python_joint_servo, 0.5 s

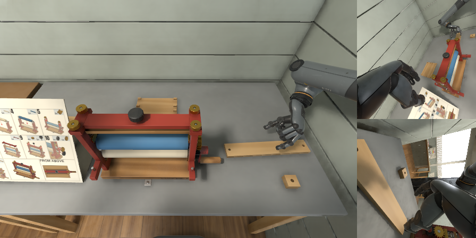R joints 70 66 -89 65 143 -109 173, 471 -342 97, -11 67 -73, -99 -5 10, 49, tips 17 2 124, 27 90 125, 6 44 75, -13 40 66. L joints 87 137 -55 129 140 -72 -14, 375 350 448, 1 0 -100, -82 57 -1, 37, tips 17 -20 124, 26 -74 125, 6 -74 125, -13 -40 67. Torso joints 621. Base. Head 0 50. Camera 127 0 611, 64 0 -77, 0 -100 0
right.servo_j([1.214, 1.160, -1.561, 1.128, 2.494, -1.910, 3.011])
right.gripper.move(0.049)
right.move_thumb(0.017, 0.002, 0.124)
right.move_index(0.027, 0.090, 0.125)
right.move_middle(0.006, 0.044, 0.075)
right.move_ring(-0.013, 0.040, 0.066)
left.servo_j([1.517, 2.393, -0.953, 2.253, 2.437, -1.253, -0.246])
left.gripper.move(0.037)
left.move_thumb(0.017, -0.020, 0.124)
left.move_index(0.026, -0.074, 0.125)
left.move_middle(0.006, -0.074, 0.125)
left.move_ring(-0.013, -0.040, 0.067)
torso.move(0.621)
base.move(0.000, 0.000, 0.000)
head.move(-0.002, 0.881)

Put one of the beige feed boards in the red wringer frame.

right.servo_j([1.178, 1.112, -1.557, 1.065, 2.469, -1.906, 2.972])
right.move_index(0.028, 0.090, 0.125)
left.servo_j([1.517, 2.392, -0.953, 2.252, 2.437, -1.253, -0.245])
left.move_middle(0.006, -0.074, 0.124)
